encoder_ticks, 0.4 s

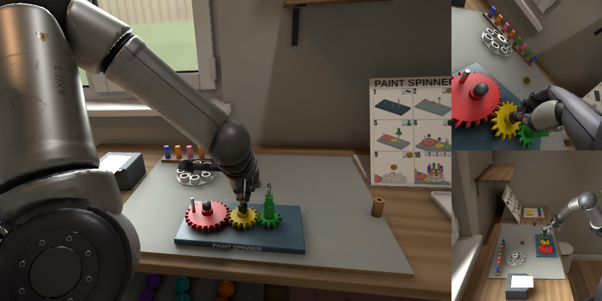R joints 143 -9 -61 140 113 -42 -108, 312 -405 88, 0 0 -100, 80 -60 0, 0, tips 13 36 103, 20 47 105, 5 47 104, -8 34 54. Torso joints 694. Base. Camera -146 -245 435, 87 -25 -43, -30 -95 -6
3675,1945,1349,3635,3332,1576,824,0,13,36,103,20,47,105,5,47,104,-8,34,54,694,0,0,2048

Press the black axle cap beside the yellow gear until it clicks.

3649,1962,1362,3633,3377,1565,792,6,12,29,106,20,48,106,5,48,105,-8,34,55,694,0,0,2048
